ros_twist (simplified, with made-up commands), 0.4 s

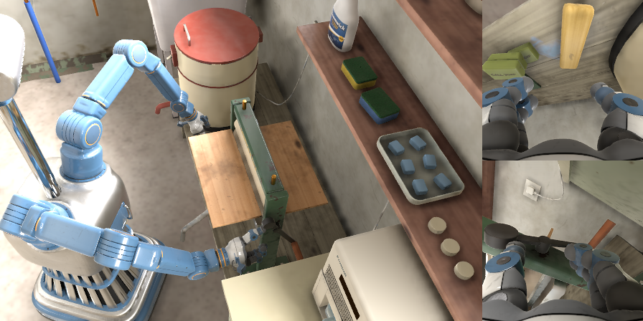R 712 0 801, 84 54 4, 25 -32 -91, 57, tips 0 -63 119, 6 12 112, -16 21 117. L 335 577 578, 46 10 -88, -21 98 0, 73, tips 0 49 116, 15 -47 118, -16 -47 117. Camera 784 -669 2163, -13 58 -80, 97 26 3

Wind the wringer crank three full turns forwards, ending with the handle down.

right_twist: {linear: {x: 0.052, y: 0.031, z: 0.052}, angular: {x: -0.04, y: 0.11, z: -0.03}}
right_gripper: {position: 0.066}
right_thumb: {thumb_x: 0.000, thumb_y: 0.000, thumb_z: 0.000}
right_index: {index_x: 0.000, index_y: 0.000, index_z: 0.000}
right_middle: {middle_x: 0.000, middle_y: 0.000, middle_z: 0.000}
left_twist: {linear: {x: 0.000, y: 0.000, z: 0.000}, angular: {x: 0.00, y: 0.00, z: 0.00}}
left_gripper: {position: 0.074}
left_thumb: {thumb_x: 0.000, thumb_y: 0.000, thumb_z: 0.000}
left_index: {index_x: 0.000, index_y: 0.000, index_z: 0.000}
left_middle: {middle_x: 0.000, middle_y: 0.000, middle_z: 0.000}
